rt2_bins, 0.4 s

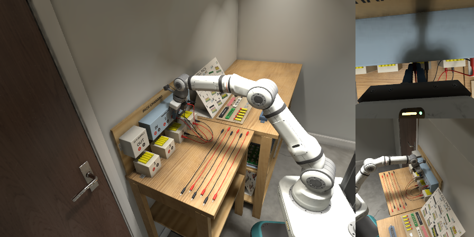R 689 -300 174, 31 -13 -94, -38 -92 0, 9. Base. Camera 454 681 821, 18 -81 -55, -98 -14 -12

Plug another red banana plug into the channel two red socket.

0 128 128 128 128 128 128 206 128 128 128
